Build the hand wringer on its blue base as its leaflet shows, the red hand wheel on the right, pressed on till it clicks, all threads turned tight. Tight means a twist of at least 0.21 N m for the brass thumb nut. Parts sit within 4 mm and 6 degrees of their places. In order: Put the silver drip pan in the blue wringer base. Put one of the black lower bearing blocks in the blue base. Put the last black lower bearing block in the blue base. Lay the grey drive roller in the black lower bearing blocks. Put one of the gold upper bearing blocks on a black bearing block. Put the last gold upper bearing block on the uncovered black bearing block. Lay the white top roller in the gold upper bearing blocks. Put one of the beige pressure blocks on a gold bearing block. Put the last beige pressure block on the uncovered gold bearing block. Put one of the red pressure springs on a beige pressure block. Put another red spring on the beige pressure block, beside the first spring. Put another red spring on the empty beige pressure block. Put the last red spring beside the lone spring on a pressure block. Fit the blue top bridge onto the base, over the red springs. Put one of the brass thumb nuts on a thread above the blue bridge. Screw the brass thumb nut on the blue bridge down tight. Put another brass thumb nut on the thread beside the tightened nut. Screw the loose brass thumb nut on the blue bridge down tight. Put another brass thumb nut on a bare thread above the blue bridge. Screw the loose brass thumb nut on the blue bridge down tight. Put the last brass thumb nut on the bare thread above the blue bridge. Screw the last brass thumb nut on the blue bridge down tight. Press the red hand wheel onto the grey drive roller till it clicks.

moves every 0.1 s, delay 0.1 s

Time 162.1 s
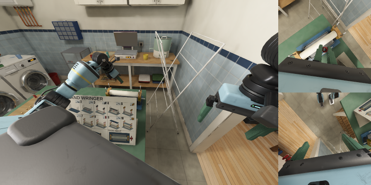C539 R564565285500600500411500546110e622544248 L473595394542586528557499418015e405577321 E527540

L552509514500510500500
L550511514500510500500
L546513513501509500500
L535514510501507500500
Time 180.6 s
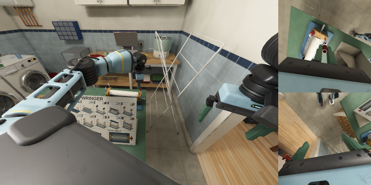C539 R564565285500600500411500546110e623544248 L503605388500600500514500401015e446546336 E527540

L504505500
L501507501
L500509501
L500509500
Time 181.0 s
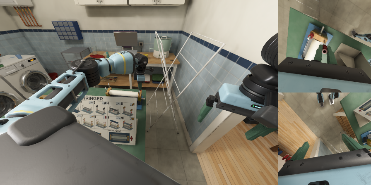C539 R564565285500600500411500546110e622544248 L505608388500600500514500401015e447547336 E527540

L500509500
L500508500
L500508500
L500507500
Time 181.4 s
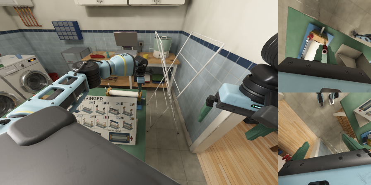C539 R564565285500600500411500546110e622544248 L505611388500600500514500401015e448549336 E527540

L500505500
hold
hold
hold
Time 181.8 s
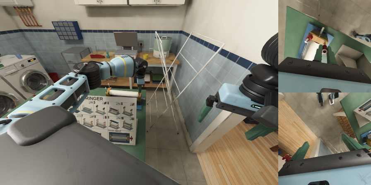C539 R564565285500600500411500546110e622544248 L505614388500600500514500401015e448550336 E527540

L500506500
L500512500499500500500
L500515499
L500514499
L500511500500501501500
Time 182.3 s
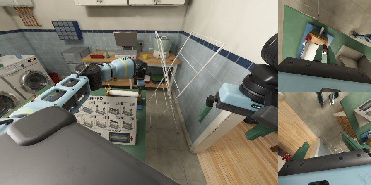C539 R564565285500600500411500546110e622544248 L505618388500600499514499401015e449552336 E527540

L500508500
L500504500
L500501500500500500514
hold
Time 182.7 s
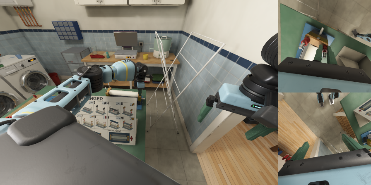C539 R564565285500600500411500546110e622544248 L505621388499600499513499401015e450554336 E527540

L500500500
hold
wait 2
L500489500
L500477500
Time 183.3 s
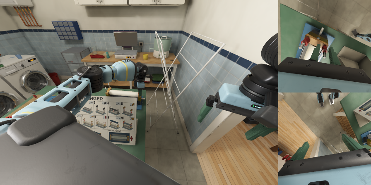C539 R564565285500600500411500546110e622544248 L505621388499600499513499401029e450554336 E527540

L500465501
L500462500
L501467500
L500478500500499500500
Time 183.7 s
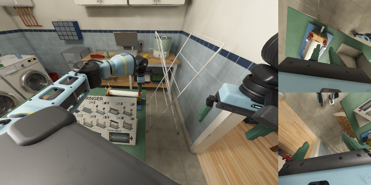C539 R564565285500600500411500546110e622543248 L505608388499600499513499401029e448548336 E527540

L500490500
L500497500500500500500
hold
hold
B500501500
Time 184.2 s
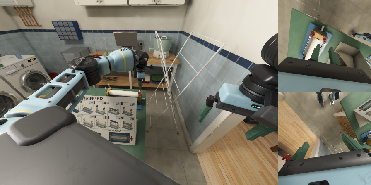C539 R564565285500600500411500546110e622544248 L505603388500600499513499401029e448545336 E527540

B498503499
B497506499
B495509499
B494513498
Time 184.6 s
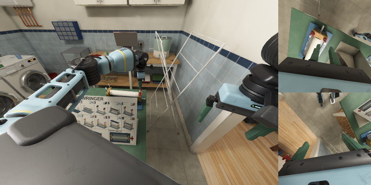C539 R564565285500600500411500546110e622544248 L505602388499600499513499401029e448545336 E527540

B492516497
B491519496
B489522496
B488525496
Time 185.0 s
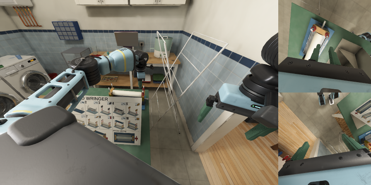C539 R564565285500600500411500546110e624544248 L505603388499600499513499401029e449545336 E527540

B487527496
B486529495
B484531494
B483534494
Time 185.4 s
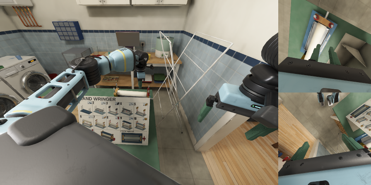C539 R564565285500600500411500546110e624544248 L505603388499600499513499401029e450545336 E527540

B483535494
B482537494
B481538494
B481539493
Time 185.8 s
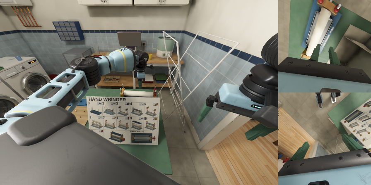C539 R564565285500600500411500546110e625544248 L505603388499600499513499401029e450545336 E527540

B481539493
B481540493
B480540493
B480540493
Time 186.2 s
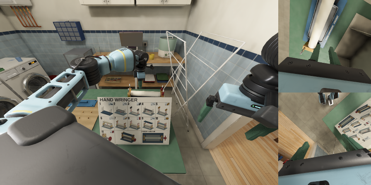C539 R564565285500600500411500546110e625544248 L505602388500600499513499401029e450545336 E527540

B481539493
B481539494
B482538494
B482536494
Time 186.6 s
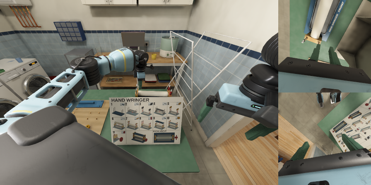C539 R564565285500600500411500546110e625544248 L505602388500600499513499401029e450545336 E527540

B483534494
B484533494
B485532494
B485529495
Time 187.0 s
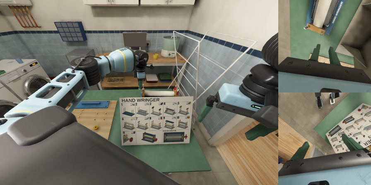C539 R564565285500600500411500546110e624544248 L505602388500600499513499401029e450545336 E527540

B486527496
B488524496
B490522496
B491518497
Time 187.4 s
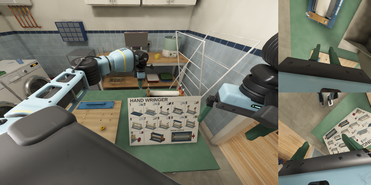C539 R564564285500600500411500546110e624544248 L505602388500600499513499401029e450545336 E527540

B492515497
B494512498
B496510498
B497506499
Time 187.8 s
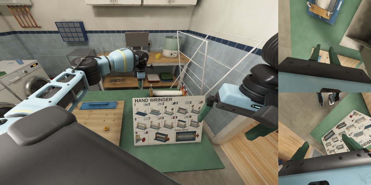C539 R564564285500600500411500546110e623544248 L505602388500600499513499401029e448545337 E527540

B498503499
hold
hold
hold
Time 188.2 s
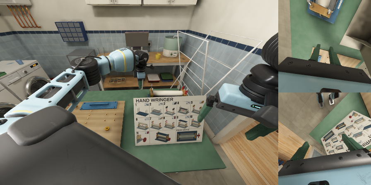C539 R564565285500600500411500546110e622544248 L505602388500600499513499401029e448545337 E527540

hold
L495500501500496499500
L488500501500492498500
L476503501501488497500
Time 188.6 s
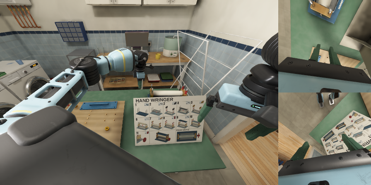C539 R564565285500600500411500546110e622544248 L504602388500600499517499401029e447545336 E527540

L466507502501484496500
L458510504501482496500
L455511504502482496500
L453511504502482496500
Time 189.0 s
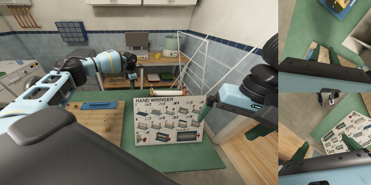C539 R564565285500600500411500546110e623544248 L489605390506600502540499408029e432546336 E527540

L452511504502482496500
L450512504502482497500
L449513504503481497500
L449512504503481497500
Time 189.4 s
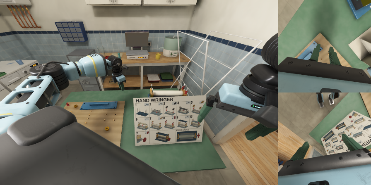C539 R564565285500600500411500546110e622544248 L468610392510599507563500422029e413549331 E527540

L449511504503482497500
L449511503503482498500
L449511502503482498500
L448510502504482498500
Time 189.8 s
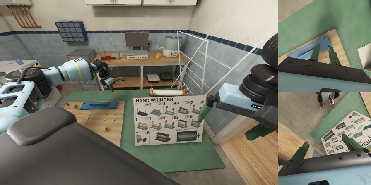C539 R564565285500600500411500546110e622544248 L443616394511598516584500445029e395551320 E527540

L447509501504482498500
L447508500504482498500
L447507500504482499500
L446506499504481499500
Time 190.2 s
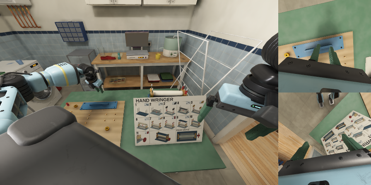C539 R564565285500600500411500546110e622544248 L423619394509597523594499467029e387552313 E527540

L446506499505481499500
L445506498505482500500
L445505497504482500500
L445504496504482500500
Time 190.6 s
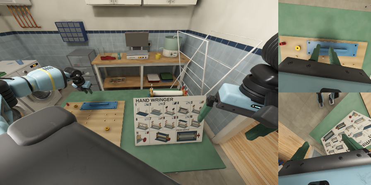C539 R564565285500600500411500546110e623544248 L399622394502595531600500494029e379552305 E527540

L446504495504482501500
L447505495504481502500
L449506496505481501500
L452508496505482501500
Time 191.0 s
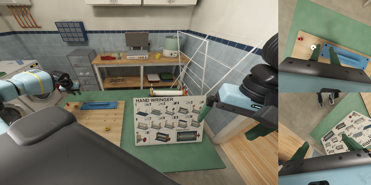C539 R564565285500600500411500546110e622544248 L376624392492593535598500522029e375551299 E527540

L454510496504482502500
L459512496504482503500
L464514497504482503500
L468517497504482503500
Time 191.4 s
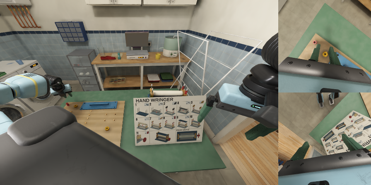C539 R564565285500600500411500546110e622544248 L357629390480591537588500547029e374551297 E527540

L473520497504482503500
L479522497504483503500
L485522498503484503500e511507514
L492518499502488503500
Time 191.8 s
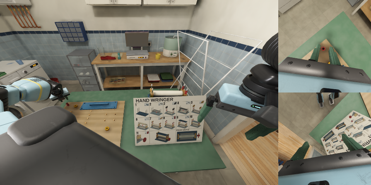C539 R564565285500600500411500546110e622544248 L347638389468588535573500568029e376555301 E527540

L496511501502492502500
L498508499
hold
hold
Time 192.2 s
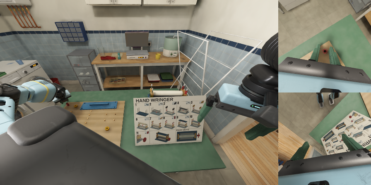C539 R564565286500600500411500546110e622544248 L345643389462586533566500575029e380557305 E527540

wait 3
L503505499
L506510499499499500500
L505513500
L503514501
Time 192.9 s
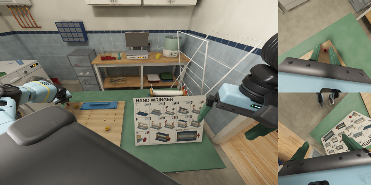C539 R564565286500600500411500546110e623544248 L346645389462587532565500576029e380558306 E527540

L500513500
L500510500
L499505500
hold
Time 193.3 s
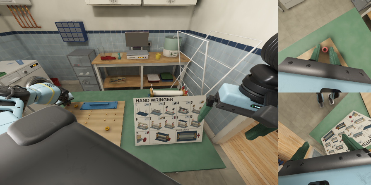C539 R564565286500600500411500546110e623544248 L347650389462587532565500576029e383560308 E527540

hold
L501500500500501500478
hold
hold
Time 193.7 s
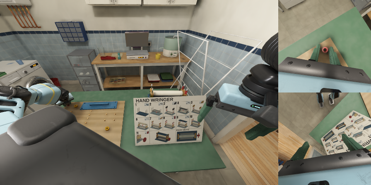C539 R564565286500600500411500546110e622544248 L347651389462587532565500576025e383561308 E527540

hold
L500499500
L500493500
L500486500
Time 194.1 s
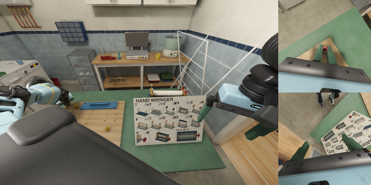C539 R564565286500600500411500546110e623544248 L347650389462587532566500575015e383561308 E527540

L500480500
L500479499500499500500
L500482499
L500487500
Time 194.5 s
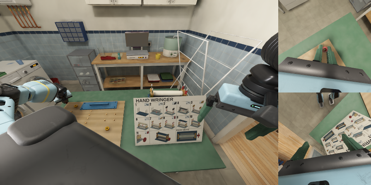C539 R564565286500600500411500546110e623544248 L347642389462587532565500576015e380557305 E527540

hold
L500498500
hold
hold
L510498502500503500500
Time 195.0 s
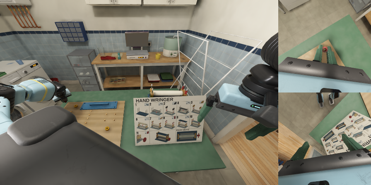C539 R564565286500600500411500546110e623544248 L347639389462587532565500576015e378555303 E527540

L522495503500507500500
L536492504500510500500
L545491504500512500500
L552491506500513500500
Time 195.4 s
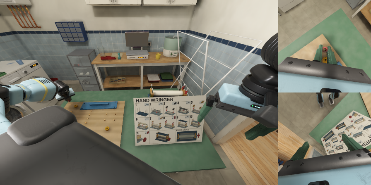C539 R564565286500600500411500546110e623544248 L358637390466587536573500568015e377554301 E527540

L553491506500513499500
L554491507500513499500
L555491506499514500500
L555491506499514500500
